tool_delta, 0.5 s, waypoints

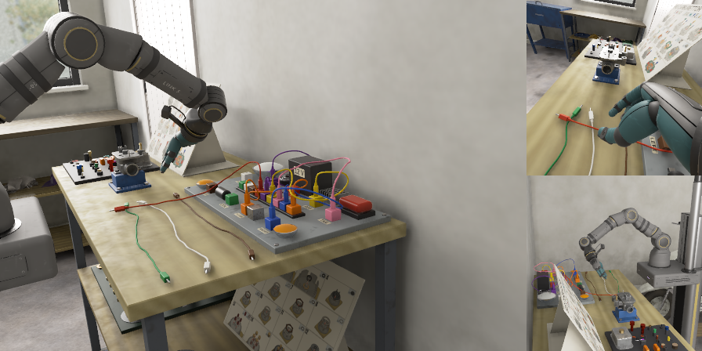R -257 273 1133, -55 82 -16, -21 5 98, 13, tips 13 22 104, 13 57 105, 6 37 62. Base. Camera 378, -2 26 96, 100 6 0

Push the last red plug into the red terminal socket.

R520516574507543486499t499500500i500500500m500499499 B500500500
